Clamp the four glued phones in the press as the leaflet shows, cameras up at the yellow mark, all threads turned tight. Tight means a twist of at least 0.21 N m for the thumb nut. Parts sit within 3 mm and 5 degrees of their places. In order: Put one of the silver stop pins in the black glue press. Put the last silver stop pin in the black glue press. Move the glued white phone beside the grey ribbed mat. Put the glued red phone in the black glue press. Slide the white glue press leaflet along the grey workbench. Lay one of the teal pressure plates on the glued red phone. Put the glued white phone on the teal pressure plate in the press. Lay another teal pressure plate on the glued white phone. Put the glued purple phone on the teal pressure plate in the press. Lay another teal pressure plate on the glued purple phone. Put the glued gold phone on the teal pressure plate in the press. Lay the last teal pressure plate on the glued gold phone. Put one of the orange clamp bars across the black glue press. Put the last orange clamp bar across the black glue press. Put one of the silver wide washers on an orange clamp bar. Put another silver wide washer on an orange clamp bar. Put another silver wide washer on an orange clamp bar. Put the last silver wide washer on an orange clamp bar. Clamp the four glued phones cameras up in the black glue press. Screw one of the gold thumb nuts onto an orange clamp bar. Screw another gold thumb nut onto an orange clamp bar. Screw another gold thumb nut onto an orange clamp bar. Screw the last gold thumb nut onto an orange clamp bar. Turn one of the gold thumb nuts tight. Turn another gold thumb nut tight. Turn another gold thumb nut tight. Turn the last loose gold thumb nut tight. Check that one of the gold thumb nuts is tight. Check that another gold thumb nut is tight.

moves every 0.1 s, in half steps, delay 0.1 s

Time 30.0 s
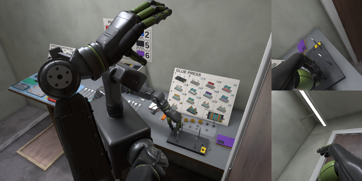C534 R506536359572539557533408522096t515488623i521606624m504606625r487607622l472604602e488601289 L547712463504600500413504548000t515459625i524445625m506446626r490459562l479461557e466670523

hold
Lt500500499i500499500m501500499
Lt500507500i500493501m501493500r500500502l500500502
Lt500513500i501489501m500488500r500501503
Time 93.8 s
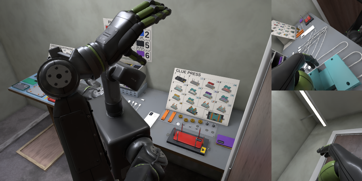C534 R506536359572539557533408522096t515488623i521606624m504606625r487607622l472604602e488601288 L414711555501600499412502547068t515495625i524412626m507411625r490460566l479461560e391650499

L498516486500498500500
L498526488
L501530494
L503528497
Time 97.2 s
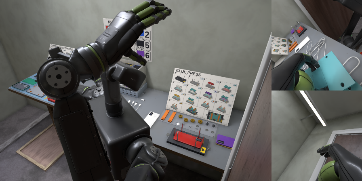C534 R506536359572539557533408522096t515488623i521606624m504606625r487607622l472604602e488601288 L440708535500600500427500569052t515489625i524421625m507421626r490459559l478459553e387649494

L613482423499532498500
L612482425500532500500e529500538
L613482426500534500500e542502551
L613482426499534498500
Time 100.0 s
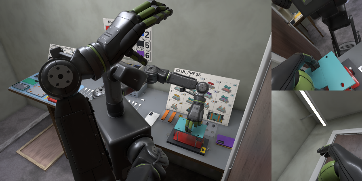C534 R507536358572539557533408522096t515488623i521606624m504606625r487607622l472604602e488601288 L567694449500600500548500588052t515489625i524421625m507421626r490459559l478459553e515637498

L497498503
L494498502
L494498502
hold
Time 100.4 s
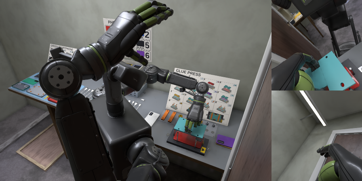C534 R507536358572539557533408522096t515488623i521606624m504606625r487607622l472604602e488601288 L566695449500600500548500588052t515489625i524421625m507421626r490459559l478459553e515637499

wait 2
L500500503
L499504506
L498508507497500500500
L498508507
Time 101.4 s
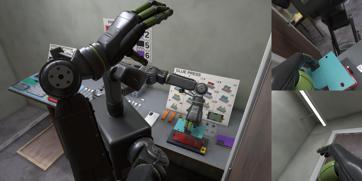C534 R507536358572539557533408522096t515488623i521606624m504606625r487607622l472604602e488601288 L566698451501600498548501588052t515489625i524421625m507421626r490459559l478459553e514639500

L499508506
L500506503
L498504501
L498506501
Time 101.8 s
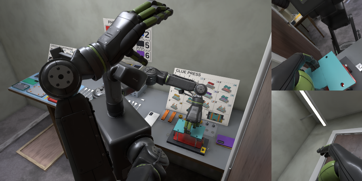C534 R507536358572540557533408522096t515488623i521606624m504606625r487607622l472604602e488601288 L566700452501600497548502588052t515489625i524421625m507421626r490459559l478459553e514641500

L498508501
L497510500
L497508500
hold
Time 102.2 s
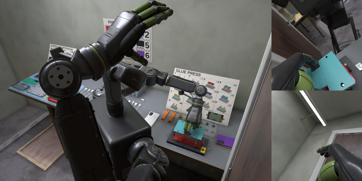C534 R507536358572540557533408522096t515488623i521606624m504606625r487607622l472604602e488601288 L566702451501600497548502588052t515489625i524421625m507421626r490459559l478459553e514642500

hold
L498498501
hold
L498504501e500496500
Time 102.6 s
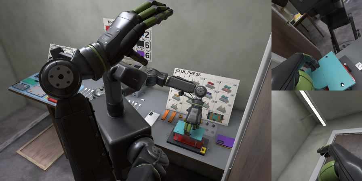C534 R507536358572539557533408522096t515488623i521606624m504606625r487607622l472604602e488601288 L566702451501600497548502588052t515489625i524421625m507421626r490459559l478459553e514642500

L498516501e497502500
L498530501e499514498
L498544501e502522496
L498548501
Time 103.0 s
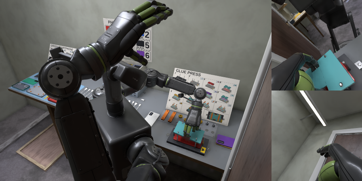C534 R507536358572539557533408522096t515488623i521606624m504606625r487607622l472604602e488601288 L566709451501600497548502588052t515489625i524421625m507421626r490459559l478459553e515645499

L498546501
L500538500
L498530501
L498516501m499504499r500499499
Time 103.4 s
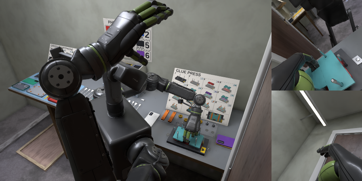C534 R507536358572540557533408522096t515488623i521606624m504606625r487607622l472604602e488601288 L566718451500600497548502588053t515489625i524421625m507421626r490459559l478459553e515650498

L498506501
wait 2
L498498501m500503499
L498500501t500497500i500501500m500501500
L498498501t500501500i500499500m500499500
L498494501t500503500i500497500m500497500
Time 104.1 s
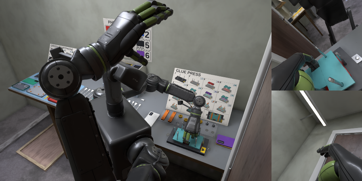C534 R507536358572539557533408522096t515488623i521606624m504606625r487607622l472604602e488601288 L566719451501600497548502588054t515489625i524421625m506421626r490458558l478459553e515651498

L498474501t500505500i500495500m500495500
L498452501t500514500i500485500m500485500r500500502l500501502e498470507
L498428501502500499500i500484500m500484500r500500504l500502503e495452509
L498412501503498500500r500501504l500501502e496448508
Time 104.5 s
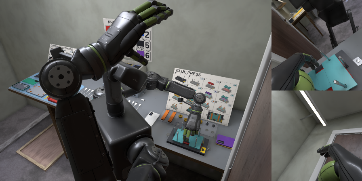C534 R507536358572539557533408522096t515488623i521606624m504606625r487607622l472604602e488601288 L566709451501600498548501588079t515501625i524407626m506408626r490458560l478460555e515645499

L498404501r500500503l500500502e497450505
L491410505501496502500r500500502l500500502e492452509
L468434527501476502500r500500502e456460544
L443466553501454502500r500500502l500500502e413474580
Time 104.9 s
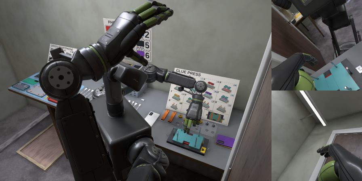C534 R507536358572539557533408522096t515488623i521606624m504606625r487607622l472604602e488601288 L564691453501600500541500591087t515504625i524403625m506403625r490458563l478460557e510634504

L422506575498438501500e382492596
L415528582497430500500r500501501l501500502e360502591
L412540582497428500500r500501501e351510575
L412542579497430500500e346512556
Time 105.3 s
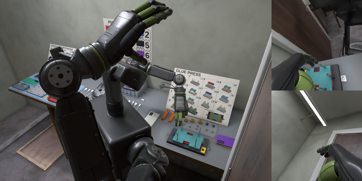C534 R507536359572540557533408522096t515488623i521606624m504606625r487607622l472604602e488601288 L546696470500600499492501600087t515504625i524403625m506403625r490459565l479460559e481634523

L414540577497430500500r500501501e342510538
L415540579498428501500
L415540579500428500500
L416540578499430498500
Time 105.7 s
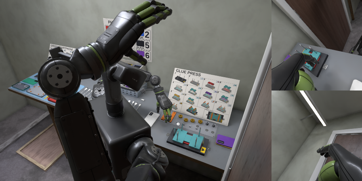C534 R506536359572539557533408522096t515488623i521606624m504606625r487607622l472604602e488601288 L528705487501600499442502581087t515504625i524403625m506403625r490460566l479460559e447638529

L423540573499436498500
L435542562498446501500
L460542539498464501500
L481540518501482502500
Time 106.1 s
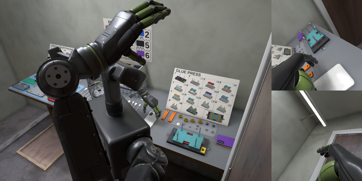C534 R506536359572539557533408522096t515488623i521606624m504606625r487607622l472604602e488601288 L514714500503600498415503552087t515504625i524403625m506403625r490460566l479460559e424643523

L498524507
hold
hold
hold
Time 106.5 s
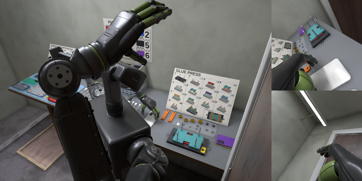C534 R507536359572540557533408522096t515488623i521606624m504606625r487607622l472604602e488601288 L513717501502600499414502550087t515504625i524403625m506403625r490460566l479460559e424643523

hold
hold
L504500499
L507500499
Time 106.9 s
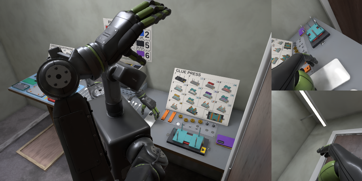C534 R506536359572539557533408522096t515488623i521606624m504606625r487607622l472604602e488601288 L513717501502600499414502550087t515504625i524403625m506403625r490460566l479460559e424643523

hold
hold
hold
L503516500
L506534501
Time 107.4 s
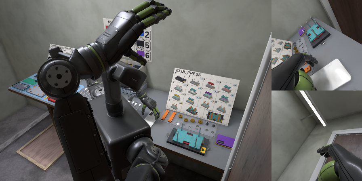C534 R506536359572539557533408522096t515488623i521606624m504606625r487607622l472604602e488601288 L514717501502600499414503550087t515504625i524403625m506403625r490460566l479460559e425643524

L506542501500502500500
L503536500
L502520499
L502506499
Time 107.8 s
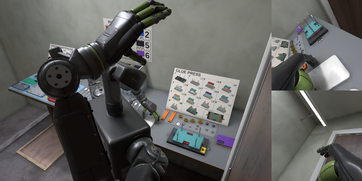C534 R506536359572539557533408522096t515488623i521606624m504606625r487607622l472604602e488601288 L514725501502600499414503551088t515505624i524403625m506403625r490460566l479460559e428644525

Lt500498500
hold
hold
Lt500497500
L501504502500500503500
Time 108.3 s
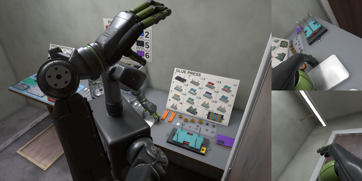C534 R506536359572539557533408522096t515488623i521606624m504606625r487607622l472604602e488601288 L514725501502600499414502551088t515505624i524403625m506402625r490460566l479460559e428644525

Lm500501500
Lt501497501
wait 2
Lt500494500i500505500m500506500
Lt500495500
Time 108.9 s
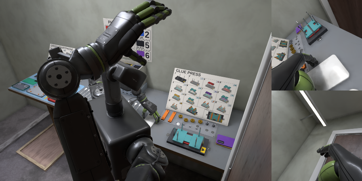C534 R506536359572539557533408522096t515488623i521606624m504606625r487607622l472604602e488601288 L514725501501600499414501551086t515503624i524403625m506402625r490460566l479460559e429644525

Li500505500
Lt500493500i500505500m500506500
Li500505500
Lt500493501i500505500m500506501
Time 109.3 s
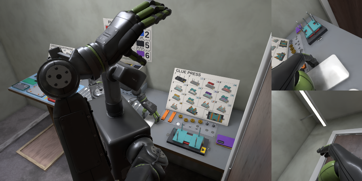C534 R506536359572539557533408522096t515488623i521606624m504606625r487607622l472604602e488601288 L514725501501600499414501551078t515501624i524410625m506407625r490460566l479460559e429644525

Lt500492501i499500500m500505501
Lm500505501
L500504500t500499500i500498500m500505500
Lm500505500
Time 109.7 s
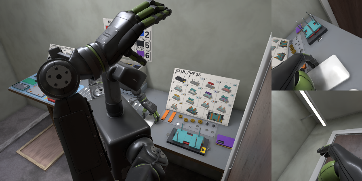C534 R506536359572539557533408522096t515488623i521606624m504606625r487607622l472604602e488601288 L514725501501600499414501551074t515499624i524410625m506411625r490460566l479460559e429644525

Lm500505500
Lt501491501i500504500m500503500r500500499
Lt501481500i499508500m500506499r500500497l500500498
Lt501474499i499511500m500510499
Lr500500497l501500497
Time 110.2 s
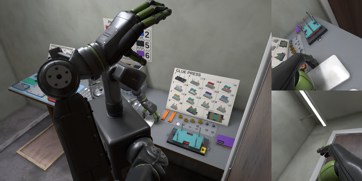C534 R506536359572539557533408522096t515488623i521606624m504606625r487607622l472604602e488601288 L514725501501600500414501551071t514498624i524412625m506412625r490460564l479460558e429644525

Lt502475499i499511500m500511499r500500497
Lt502475499m500512499r500500497l501499498
Lr500500497l500500498
Lr500500497l500500498
hold
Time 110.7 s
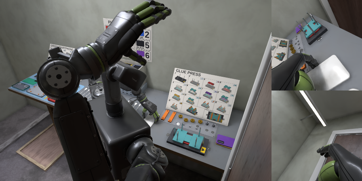C534 R506536359572539557533408522096t515488623i521606624m504606625r487607622l472604602e488601288 L514725501501600500414501551070t515498624i523413625m507413625r491460560l479460555e429644525

L500500500r500499498l500499498
L500496500
L502490499
L503482500i500511500r499499499l500499498
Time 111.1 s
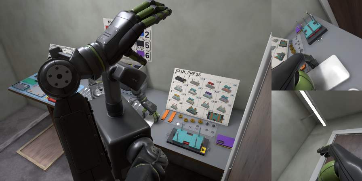C534 R506536359572539557533408522096t515488623i521606624m504606625r487607622l472604602e488601288 L514725501501600499414501551070t515497624i523412625m507412625r491459558l479459553e428644525

L503478500
L502480499
L502486499t501475499r500499499
hold
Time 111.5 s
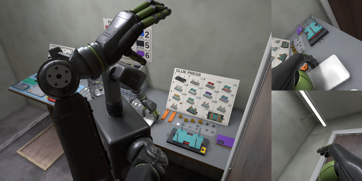C534 R506536359572539557533408522096t515488623i521606624m504606625r487607622l472604602e488601288 L514721501501600499414501551070t515497624i524412626m507412625r490459557l478458551e427643524

hold
Lm499512498r500498499
L503496500
L503476500
L503454497
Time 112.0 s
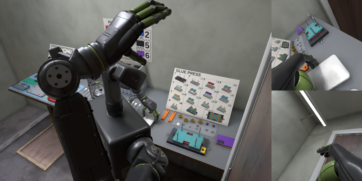C534 R506536359572539557533408522096t515488623i521606624m504606625r487607622l472604602e488601288 L514719501501600499414501551070t515497625i524412626m506412625r490457556l478458551e426643524

L511430491501506502500
L522418479501516502500
Re500500500 L543428461501534502500e558474519
L563452445501550502500
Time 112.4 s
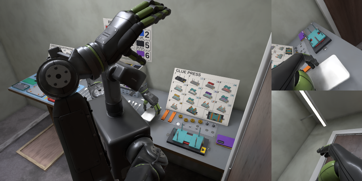C534 R506536359572539557533408522096t515488623i521606624m504606625r487607622l472604602e488601288 L518704496501600500422501562069t515497625i524412626m506412625r490457556l478458551e430640526

L574464438501558502500
L574470433498560501500
L574470433500560500500e632476502
L571472435500558500500e630480490
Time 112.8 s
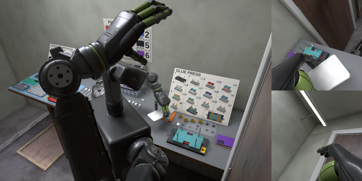C534 R507536359572540557533408522096t515488623i521606624m504606625r487607622l472604602e488601288 L534697483500600500456500590069t515497625i524412626m506412625r490457556l478458551e457634529

L571470435500558500500e633486478
L571470433500560500500e631490466
L571470433500558500500e626492454
L570470434500558500500e622496443
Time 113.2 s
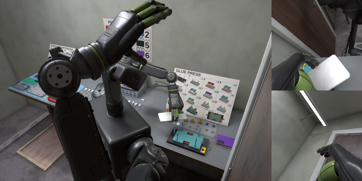C534 R507536359572539557533408522096t515488623i521606624m504606625r487607622l472604602e488601288 L549691468500600500499500600069t515497625i524412626m506412625r490457556l478458551e486632521

L571470435500558500500e620496428
L570476437502558499500
L558502444502550499500
L543530458500538500500
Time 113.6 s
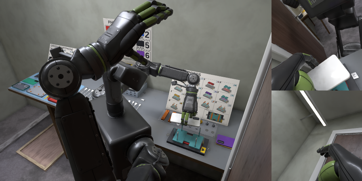C534 R507536358572540557533408522096t515488623i521606624m504606625r487607622l472604602e488601288 L564688455500600500540500592069t515497625i524412626m506412625r490457556l478458551e510633505

L523542478500520500500
L506538495
L497522505500500497500e503508500
Le501498502
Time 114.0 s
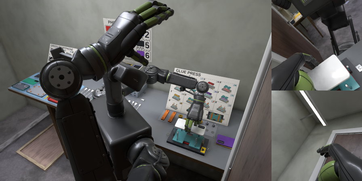C534 R507536359572540557533408522096t515488623i521606624m504606625r487607622l472604602e488601288 L567696452500600500548500588069t515497625i524412626m506412625r490457556l478458551e515638499

L498498501
L499498498500500500500
Re498506507 L499500498
L499508498
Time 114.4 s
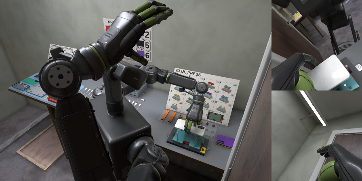C534 R507536358572540557533408522096t515488623i521606624m504606625r487607622l472604602e488601288 L567696452500600500548500588069t515497625i524412626m506412625r490457556l478458551e515638499

L497520500500500497500
L497526500
L497536503
L498544501
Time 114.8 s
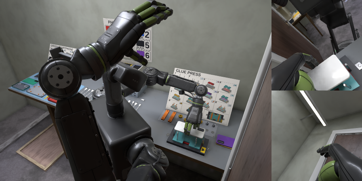C534 R507536358572540557533408522096t515488623i521606624m504606625r487607622l472604602e488601288 L567703451501600500548499588069t515497625i524412626m506412625r490457556l478458551e515642500

L500546503
L498548501e503522495
L498548501t500476499e505520493
L498536501
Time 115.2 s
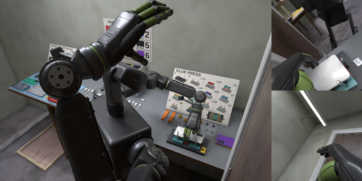C534 R507536358572539557533408522096t515488623i521606624m504606625r487607622l472604602e488601288 L567713452501600500548499588069t515497625i524412626m506412625r490457556l478458551e515648498

L498524501
hold
L498500501
hold
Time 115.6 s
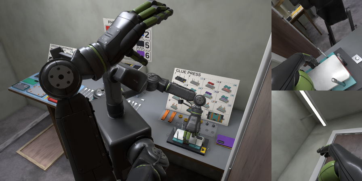C534 R507536358572540557533408522096t515488623i521606624m504606625r487607622l472604602e488601288 L567717452501600500548499588070t514497624i524412626m506412625r490457556l478458551e516650498

hold
hold
L498498501
L497498503
L495498504
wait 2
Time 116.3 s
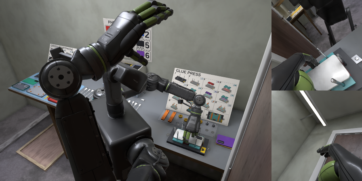C534 R507536358572539557533408522096t515488623i521606624m504606625r487607622l472604602e488601288 L566717452501600500548499588070t514497624i524412626m506412625r490457556l478458551e515650498

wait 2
Lt501488500i499506500m500506500
L497500500t500499500i500500501m500501500
Lt500502500i500498500m500498500
L498494501t500504500i500496500m500496500
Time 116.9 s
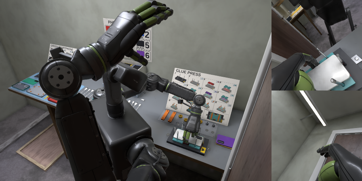C534 R507536358572539557533408522096t515488623i521606624m504606625r487607622l472604602e488601288 L566717452501600500548499588072t514498624i524411626m506412625r490457556l478458551e515650498

L498472501t500507500i500490499m500489500r500501502l500501501
L498446501t500507500m500491500r500504504l501503503
L498422501501500502500t501503500i500495500r500501505l500502505e499456506
L494410505500498503500i500499500r500501503e492446509
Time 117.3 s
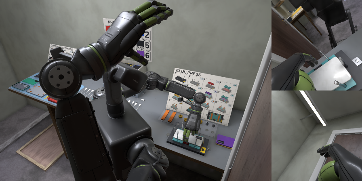C534 R507536358572539557533408522096t515488623i521606624m504606625r487607622l472604602e488601288 L566709452501600500548499588089t514506624i524402625m506402625r490459558l479460553e515644500

L468418521498490501500r500500506l500500502
L439438543498482501500l501500502
L412474563498474501500
L396500572498470501500r500500502l500500502e382494586
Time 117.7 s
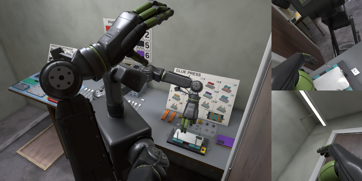C534 R507536358572539557533408522096t515488623i521606624m504606625r487607622l472604602e488601288 L558694458501600500540500592088t515505624i524402625m506401625r490459565l479461557e501637512

L388514575498468501500l500500502e368496576
L390514574498468501500e360502563
L390514574498468501500l500500502e352506548
L391512573498468501500
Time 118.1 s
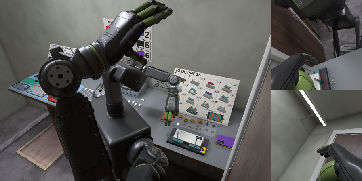C534 R507536359572539557533408522096t515488623i521606624m504606625r487607622l472604602e488601288 L534697474501600500517500599088t515505624i524402625m506401625r490460566l479461559e470637527

L391512573498468501500
L390514574501468502500
L391514575501468502500
L393514574498466501500
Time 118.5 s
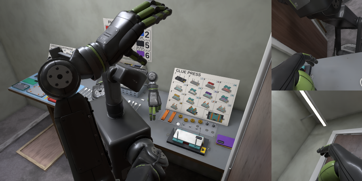C534 R506536359572539557533408522096t515488623i521606624m504606625r487607622l472604602e488601288 L510700490501600500492500600088t515505624i524402625m506401625r490460566l478461560e436641527

L393514574498468501500
L393514574500468503500
L394514573500468503500
L394514573501468502500e404520429
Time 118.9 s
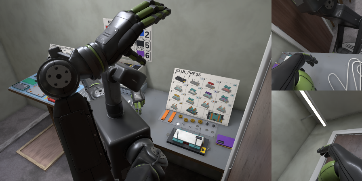C534 R506536359572539557533408522096t515488623i521606624m504606625r487607622l472604602e488601288 L486703506501600499468501595088t515505624i524402625m506401625r490460566l478461560e408645515

L395514574501468502500e421516433
L395514574500468500500e433510436
L394514576498468501500e448508444
L395512574500468503500e460508452
